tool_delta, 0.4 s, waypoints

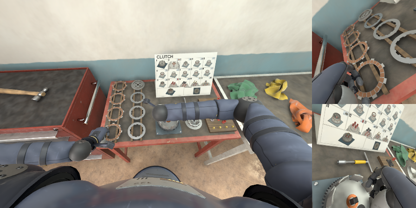R 79 592 330, 2 100 2, 65 -2 76, 23, tips 16 20 107, 16 73 108, 6 43 74, -10 41 65, -21 40 59. L -272 633 207, 0 100 0, 7 0 -100, 15, tips 17 -26 106, 17 -68 107, 6 -43 74, -10 -40 66, -22 -39 60. Base. Camera 1476, 0 82 58, 100 0 0

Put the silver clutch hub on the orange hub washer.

R500501475500500500501t500500500i500500501m500500500r500500501l500500500 L501500500500500500501t500500500i500500500m500500500r500500500l500500500 B500500500
